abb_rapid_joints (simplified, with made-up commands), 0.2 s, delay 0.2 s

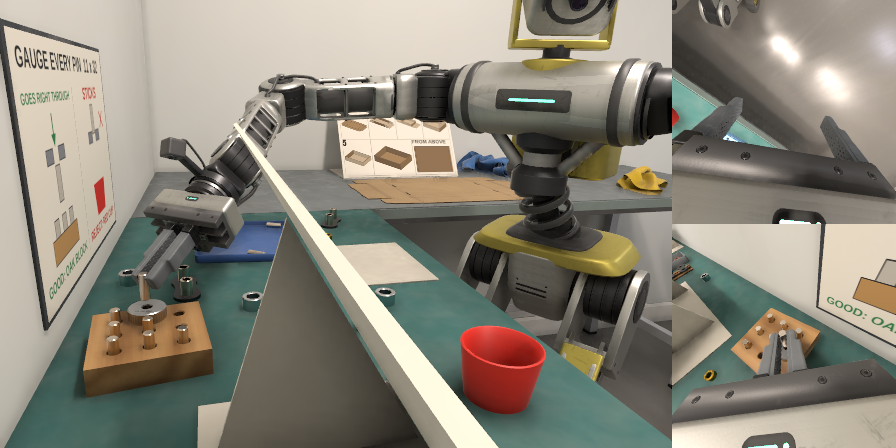R joints 86 45 -103 86 -139 23 55, 662 -186 879, 80 32 -51, 37 -93 0, 10. L joints 38 106 -31 112 105 -92 13, 303 463 960, 0 0 -100, 0 100 0, 110. Torso joints 331. Base. Camera 882 324 1096, -69 -67 -28, -70 71 3
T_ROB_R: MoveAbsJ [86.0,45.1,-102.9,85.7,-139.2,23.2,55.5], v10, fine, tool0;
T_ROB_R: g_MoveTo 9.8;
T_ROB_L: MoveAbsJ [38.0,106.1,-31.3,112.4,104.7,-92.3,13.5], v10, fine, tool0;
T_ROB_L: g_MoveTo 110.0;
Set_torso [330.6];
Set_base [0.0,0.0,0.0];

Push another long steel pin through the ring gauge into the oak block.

T_ROB_R: MoveAbsJ [85.1,44.8,-102.3,85.4,-140.3,23.1,56.0], v20, fine, tool0;
T_ROB_R: g_MoveTo 0.0;
